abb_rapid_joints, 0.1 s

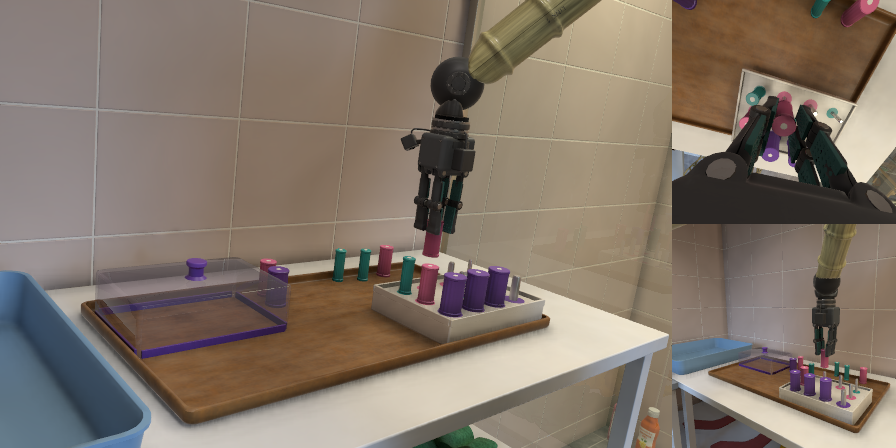R joints 142 29 16 113 130 44 -137, 686 -283 168, 1 0 -100, -12 -99 0, 26. Torso joints 686. Camera 97 612 372, 66 -72 -21, -72 -69 11
MoveAbsJ [142.1,29.2,16.0,112.5,129.6,44.2,-137.2], vmax, fine, tool0;
g_MoveTo 25.8;
Set_torso [686.2];

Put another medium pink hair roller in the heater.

MoveAbsJ [141.4,29.0,15.7,112.7,128.8,43.3,-136.5], vmax, fine, tool0;
g_MoveTo 17.2;
